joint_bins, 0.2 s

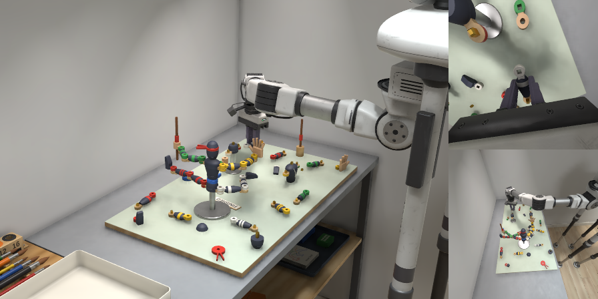R joints -14 93 103 66 82 80 -128, 847 -197 75, -1 1 -100, 98 -22 -1, 22. Torso joints 669. Base. Camera -317 1373 866, 59 -71 -38, -77 -64 1

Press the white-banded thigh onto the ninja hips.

111 136 122 152 129 132 178 0 128 128 128 128
